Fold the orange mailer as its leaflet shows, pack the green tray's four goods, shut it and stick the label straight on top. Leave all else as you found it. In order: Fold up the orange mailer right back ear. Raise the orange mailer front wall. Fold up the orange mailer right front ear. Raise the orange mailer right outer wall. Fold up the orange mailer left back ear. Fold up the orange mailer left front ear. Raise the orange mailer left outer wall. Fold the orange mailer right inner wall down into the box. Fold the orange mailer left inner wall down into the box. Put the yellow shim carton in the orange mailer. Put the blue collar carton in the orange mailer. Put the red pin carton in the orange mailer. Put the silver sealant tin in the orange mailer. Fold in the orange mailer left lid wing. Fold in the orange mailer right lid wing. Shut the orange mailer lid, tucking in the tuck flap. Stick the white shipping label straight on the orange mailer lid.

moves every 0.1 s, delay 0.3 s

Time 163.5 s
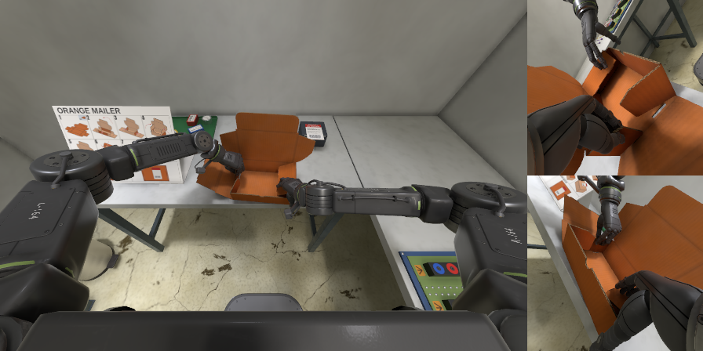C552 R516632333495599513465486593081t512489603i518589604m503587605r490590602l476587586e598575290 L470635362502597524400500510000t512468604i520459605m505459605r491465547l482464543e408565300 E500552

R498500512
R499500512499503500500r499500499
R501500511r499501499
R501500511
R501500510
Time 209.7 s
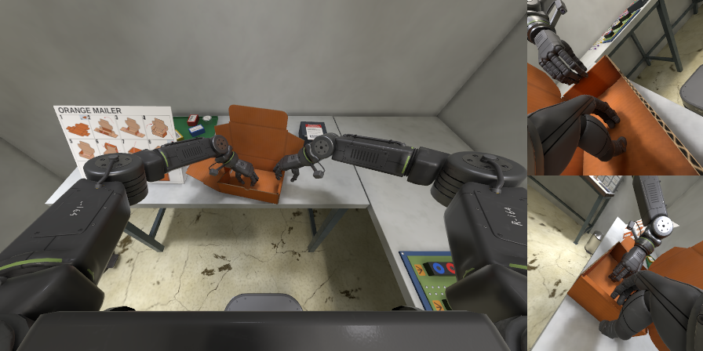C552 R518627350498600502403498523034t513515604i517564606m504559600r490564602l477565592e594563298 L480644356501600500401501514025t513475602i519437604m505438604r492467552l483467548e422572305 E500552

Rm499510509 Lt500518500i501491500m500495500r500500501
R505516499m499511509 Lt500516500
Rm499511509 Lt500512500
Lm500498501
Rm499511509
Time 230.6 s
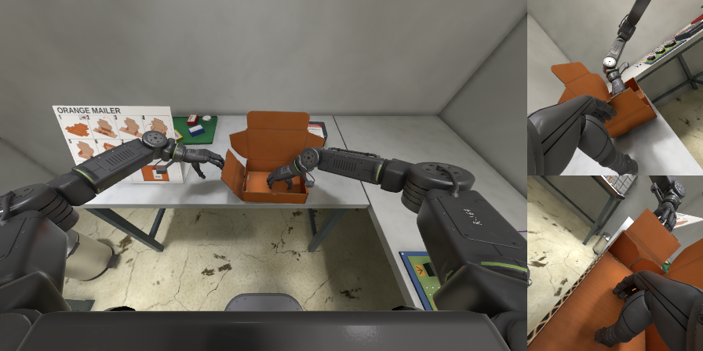C552 R514644350499600501401499513059t513504605i517575606m503575605r490576602l477576591e585573300 L454620352536593496408535484072t512503604i518419605m503418605r490418602l477418589e393572286 E500552

L541502502505506508500
Rt500497500 L539508501504504511500
Rt500497499 L536516499502502514500
L530524499501501516500i500498500e526493520
L522532499500502516500e527496518
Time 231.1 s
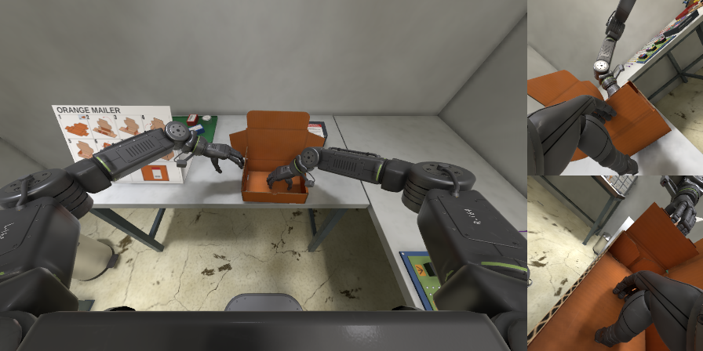C552 R514644350499600501401499513059t513504605i517575606m503575605r490576602l477576591e585573300 L471618353527596500404527496072t512503604i518420605m503418605r490418602l477418589e400569294 E500552

Rt500499500m499509501 L511536502500503515500i500497500
Rt500501501m499507501 L500537505500506513500
Rm499505501 L495530506500506509500i499500500
Rt500501501m499503501 L495519504i500501500
Rm499501501 Lm500501501
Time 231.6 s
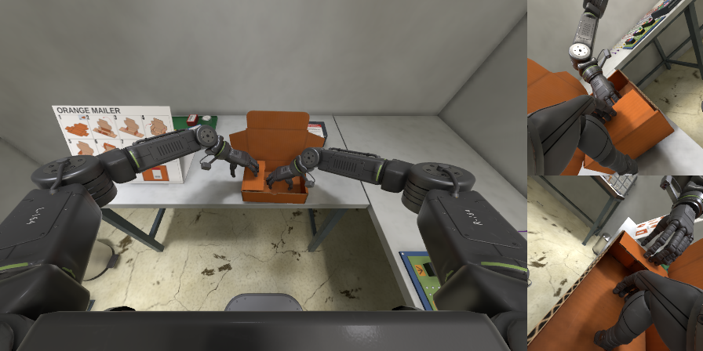C552 R514644350499600501401499513064t513502604i518576606m503580605r490576602l477576591e585573300 L480630353506600500400506500072t512503604i518418605m503419605r490418602l477418589e410569301 E500552

Rt500502500m499500501 Li500502500
Rm500499501
Rm500498501 Li500502500
Rm500497501
Rt500503500m500496501 Lt500497500m500500501r500502500
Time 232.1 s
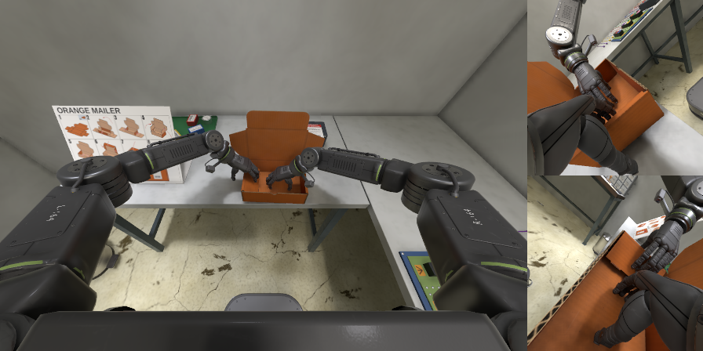C552 R514644350499600501401499513064t513502605i517575606m503582605r490576602l477576591e585573300 L479636354501600500400501505073t512503604i518417605m503417605r490418602l477418589e414571302 E500552

Rm500495501 L499502500502500501500t500491500m500499500r500508500l500504502
Rt499504500m500494501 L500504500504500500500t500488500r500512500l500508503
Rm500493501 L501506500506500500500t500488500i500501500m500499499r500499500l500509503
Rm500492501 L501506500506500500500t500488500r500497500l500510501
Rt499505500i500501499m501491500 L501506500506499500500t500495500i500506501m500502500r500501500l500497499
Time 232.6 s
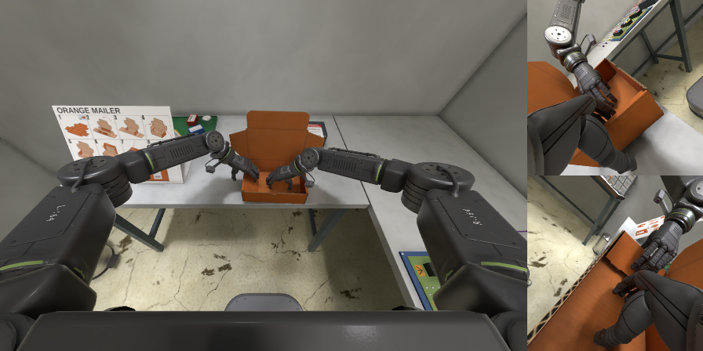C552 R514644350499600501401499513064t513501604i518575606m503581605r490576602l477576591e585573300 L479636354500600502400500505066t513496605i518418605m503416606r490422602l476422590e413571301 E500552

Rm501490500 L502506500506499500500r500501500
Rm501489501 L503506499506500500500t500497500i500510501m500506501l500497500
R502506498t500506501m501489501 L502506500506500500500m500504500r500501500
Ri500500501m500490501 L502506500506500500500m500504500
Rm500490501 L502507500506500500500t500497499i500506500m500503499
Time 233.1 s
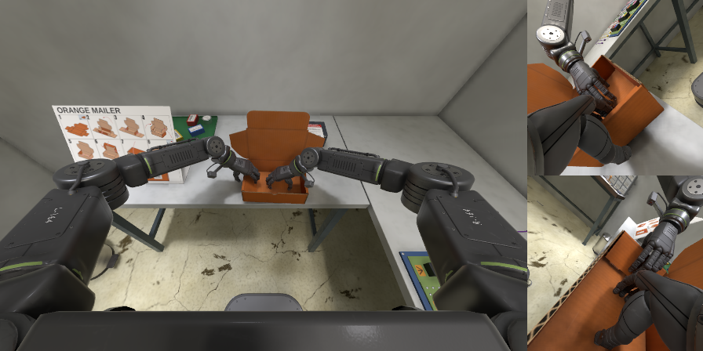C552 R514644350499600501401499513063t512502604i518576605m503579605r490576602l477576591e585573300 L480639355501599510400500504053t513486605i518422606m503419605r490422602l476423591e412572300 E500552

L502507499506500500500t500496499i500506500m500503500
L502506499506500500500i500506500m500503500r500501500
L502504499t500497500i500505500m500503500
Rm500494500 Lt500497500i500505500m500503500
L501501500i500505500m500503500r500501500
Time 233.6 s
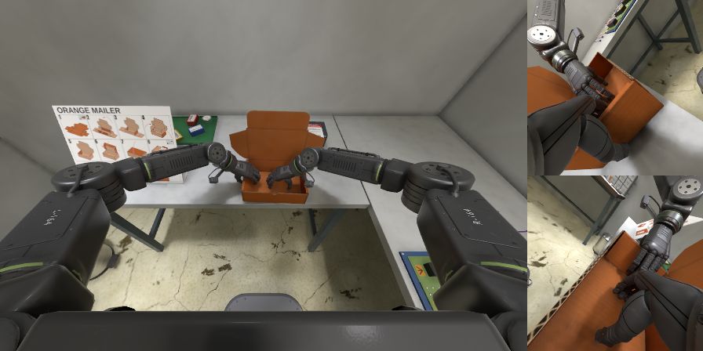C552 R514644350499600501401499513059t512504605i518576606m503574605r490576602l477576591e585573300 L481641355501598518400500505043t513481604i518428605m503424605r490423602l476425592e411573299 E500552

Rt501503500 Lt500497500i500505500m500503500
Rt501502500m500495501 Li500505500m500503500
Lt500497500i500505500r500501500
Rm500496501 Lt500497500i500505500m500503500
Rt501501500m500497501 Lt501489500i500499500m500512500r499513500l498504501
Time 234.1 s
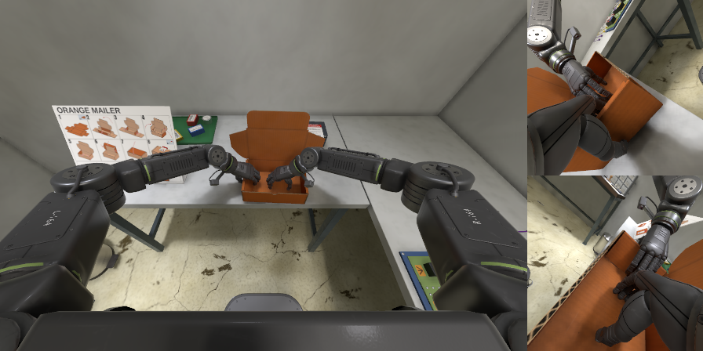C552 R514644350500600501401500513058t512504605i518576606m503574605r490576602l477576591e585573300 L481642355501598521400500504034t513477604i518432605m504429605r490424602l476426592e410573299 E500552

Lt504471492i500511500m499509503r498513501l498517503
Rm500498501 Lt505468488i501512500m500517495r499518497l499517502
Rt501501500 Lt505465484i501513499m500517494r500517496l501517501
Rt501501500m500499501 Lt505464482r501517495l504516498
Li499509498m500513496r501516494l505515497
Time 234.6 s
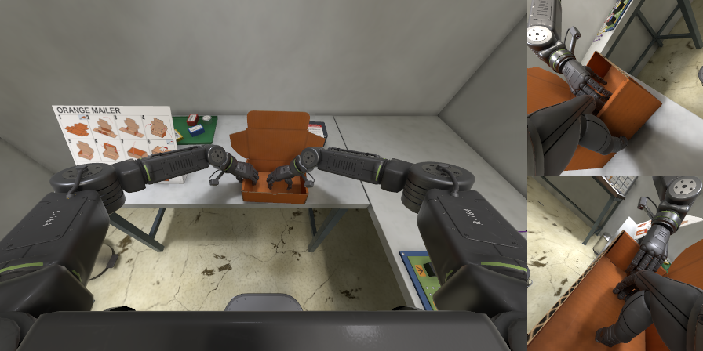C552 R514644350500600501401499513058t512504604i518576606m503573605r490576602l477576591e586573300 L481642355501598521400500504024t513471605i518435606m503435607r488437602l474439594e410573299 E500552

Rt501501500m500500501 Li499506499m500509498r502516493l505515496
Rt501501500i500501499m500501501 Li500502500m500504499r502515493l506514495
Rm500503501 Li500504500m500503499r502515492l506514495
Rm500504501
Ri500501500m500506501
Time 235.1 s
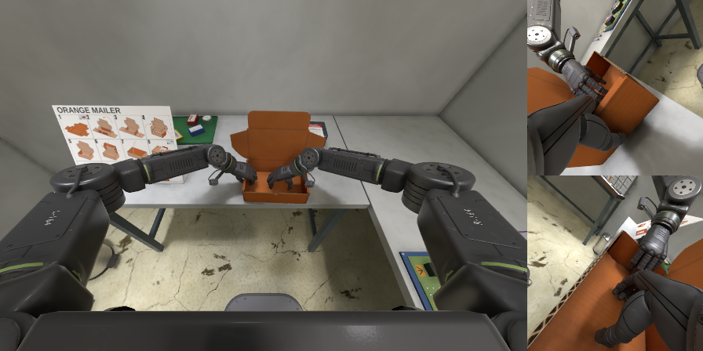C552 R514644350499600501401499513056t513503604i518574605m503571605r490576602l477576591e586573300 L480642355500598521400499505007t514466604i518445605m503448603r489451598l476452593e410573299 E500552

Rm500507502 Ll505509496
hold
Rm500508502
Rt501500501m500509502
R501508498m500510502 L503498500
R501509498
Rm500511501 L501497500
Rm500512501 L500497500
Rm500513501 L499498500
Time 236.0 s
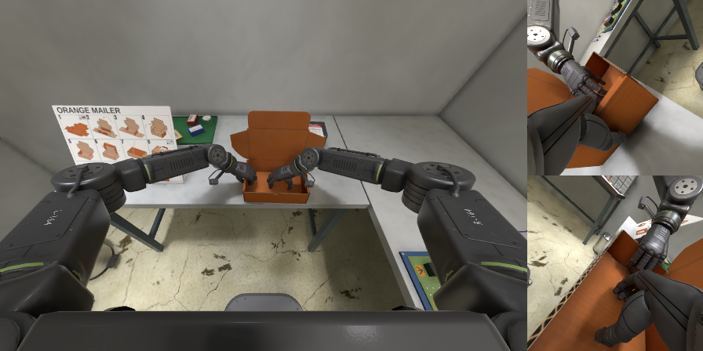C552 R514644350500600501401500513057t513504605i518576605m504572605r490576602l477576591e586573300 L480642355500598520400499506006t514467605i518448605m503449603r486452598l477453593e411573299 E500552

Rm499513501 L498498501
Rm499513501 L498498501
Rt500498499 L498498501
L499500501e499499500
L499502501e499499500
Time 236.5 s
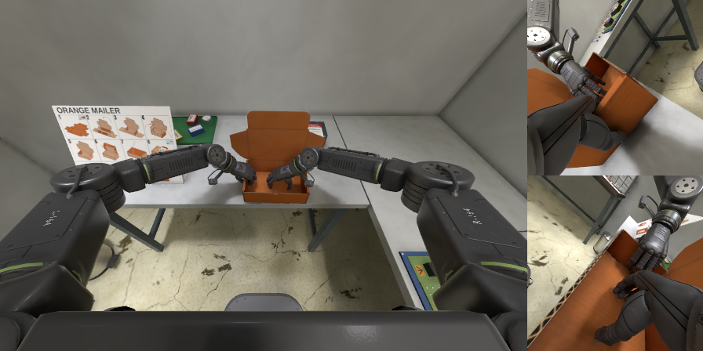C552 R514644350500600501401500513059t513504605i518576605m504576605r490576602l477576591e585572300 L480642355500598520400499506005t514466604i518448605m503449603r486451598l476452593e410573299 E500552

Rt500497500m499506502 L500504501e501502500
L500506501e502504500
Rm499503501 Le501503499
Rm500502501
Rt501498500m500501501
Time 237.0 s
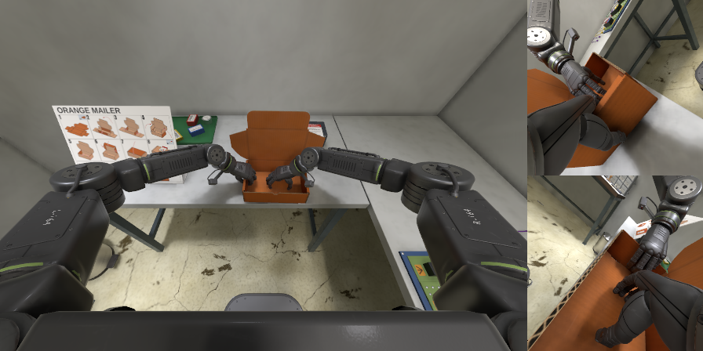C552 R514644351499600501401499513062t512504604i518576605m503581605r490576602l477576591e585573300 L480642355500598521400499506005t514466604i518448605m503449603r486451598l477452593e410573299 E500552

Rm500500501
Rm500499502
Rm501498502
Rm501498502 Lt497503501i500496500m500497500r500495500l501492500
Rt501500500m501497501 Lt497504501i500494500m500495500r500493501l503491499
Rt501500500m501496501 Lt497506501m500494500r501491501
Li500499500m500498500l501496500
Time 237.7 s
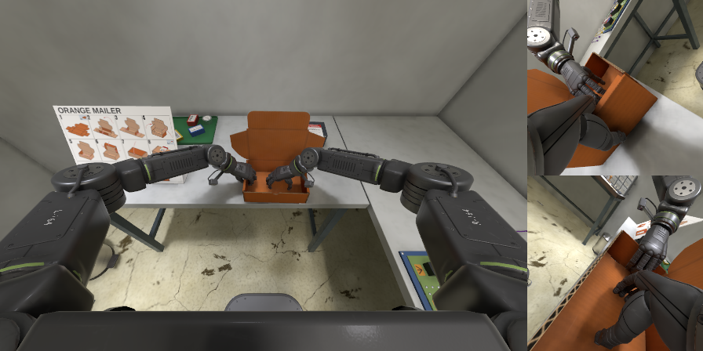C552 R514644351499600501401499513063t512502604i518576605m503580605r490576602l477576591e585573301 L480642355500598521400499506005t514466604i518448605m503449603r486451598l477452593e410573300 E500552

Rt501501501m500495502 Lt499500500i500502500m500502501r501502501l500501500
Rt500502501 Lt500497499i499505500m500504501r500506501l499503500
Rm500494502 Lt500496499i500503500r501506501
Rm500493501 Li500501500m500503501r501504502
Rt500502500 Lr502504502
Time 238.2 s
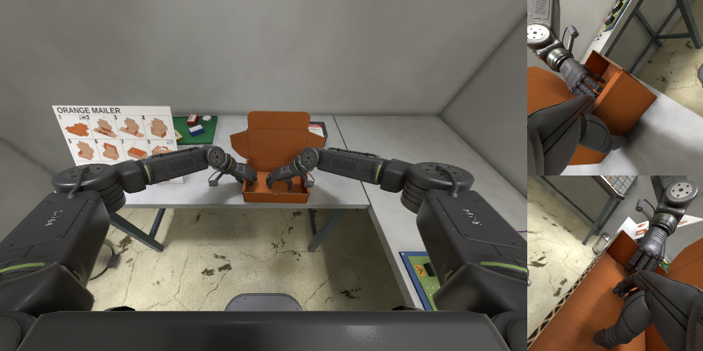C552 R514644350499600501401499513064t513501605i518576605m504579605r490576602l477576591e585573300 L480643355501598521400500505012t511470605i518445605m503446604r487446599l478445592e410573299 E500552

Rt500503500m500492501 Lt500498500r502507501
Rm500491501 Lt500497499m501502500r502507501
Lt501496499r502508499
Rt500504500m500490501 Lt501495498m501503500r501507497
Rm500489501 Lt501494498m501502500r500504497
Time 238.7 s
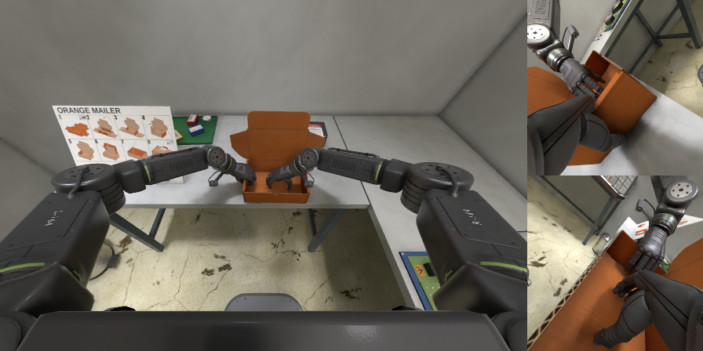C552 R514644350499600501401499513064t513501605i518576605m503579605r490576602l477576591e585573300 L480643355501598521400500505008t511468605i518446605m503448605r489450603l477447592e410573299 E500552

Lt501492497r498500498
Rt500505500m500488501 L500501499t501494498m500501499r499498499
Rm500487500 Lt500498500r500501500
Lt500502501m499500500l500499500
Rt500506500m501487500 Lt500503500i500498500m500499500r501501501l500498500
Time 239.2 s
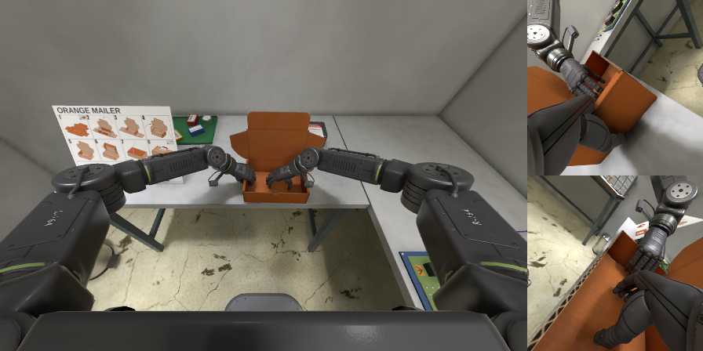C552 R514644350499600501401499513064t513501604i518576605m503579605r490576602l477576591e585573300 L480643355501598521400500505007t512467604i518446605m504449605r488449602l477447592e410573299 E500552

Rm501486500 Lt500503500i500497500m500498500r501499500l500497500
Lt500503500i500496500m500497500r501498500l500497500
Lt500508500i500493500m500495500r500495499l500495500
Rt500504501 Lt501514500i500486500m500490500r500489499l500490500
Rm500494501 Lt501513500i499485500
Rm500496501 Li499487500r500492500
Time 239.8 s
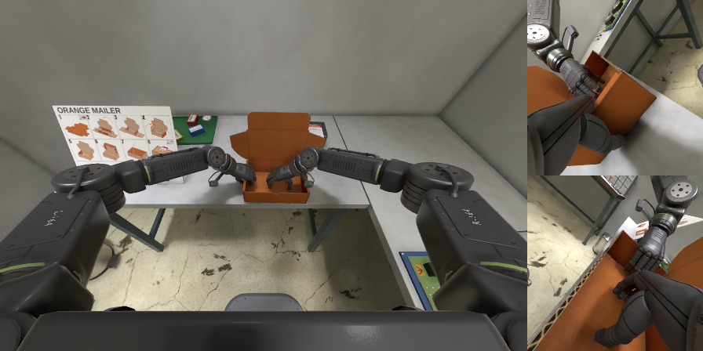C552 R514644350499600501401499513058t513504604i518576605m504572605r490576602l477576591e585573300 L480644355501598521400500505014t511471605i518443605m504446605r489447603l477443592e410573299 E500552

Rm500498501 Li499494500r500497500
Rm500499501 Li500503500
Rt499503500m500500501 Li500507500
Rt499502500m500501501 Li500508500
Rm500502502 L501498500i500506500
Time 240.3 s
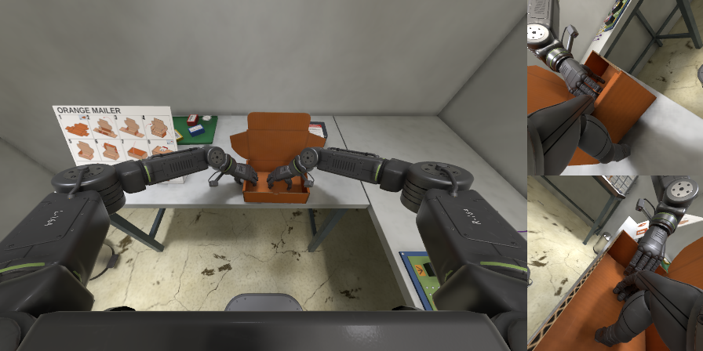C552 R514644350500600501401500513056t513504605i518576605m504570605r490576602l477576591e585573300 L480644355501598521400500504040t512484605i517427605m504436605r489436602l477434592e410573299 E500552

Rm500503502 L500490500
Ri500499501m500504502 L500480500
Rt499501501m500505502 L500468500
Rt499500500i500499500m500506502 L500459500
Rm499507502 L499454500498500500500e491475502
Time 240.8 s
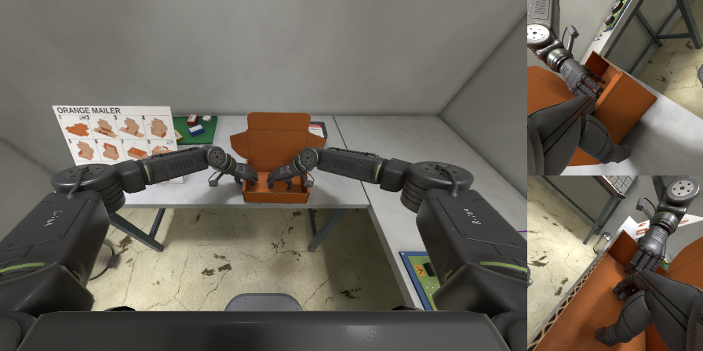C552 R514644350500600501401500513056t513505604i518576605m504571605r490576602l477576591e585573300 L480642355501598521400500504036t512485605i517436605m504436605r489436602l477434592e409572299 E500552

Rt499499500m499508502 L497456499495500500500e493476502
Rt499498500m499509502 L491468497489499500500
Rm499510501 L487483496484499501500
R501509498t499497500 L487499496484499501500
R501507498m499511501 L490510497488499500500
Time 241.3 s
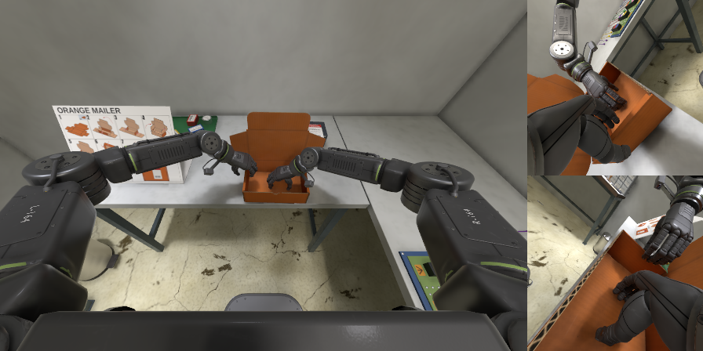C552 R514644350500600501401500513055t513505605i518575605m503571605r490576602l477576591e585573300 L479625355501598518400500504036t512485605i517436605m504436605r489436602l477434592e406563299 E500552

R501506498t499496500m500512501 L495515498493500500500
R501505498t499495500m500513501 L498517499
L499516499
Rt499495499m500511501 L499518499
Rm500509501 L498519499m499498502
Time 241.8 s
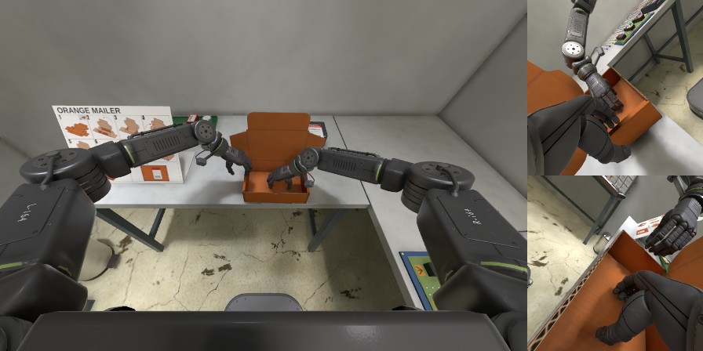C552 R514644350500600501401500513056t513506605i518575605m503574605r490576602l477576591e585572300 L475626353500600501400500503036t512485605i517436605m504437605r489436602l477434592e407565300 E500552

Rt501500500 Li501498501
Rt501502500m500505501 Li501497502
Rm501503501 Li501496502m499496504
Rt500502500m501502501 Lm499495504
Rm501501501 Li501495502m499494504
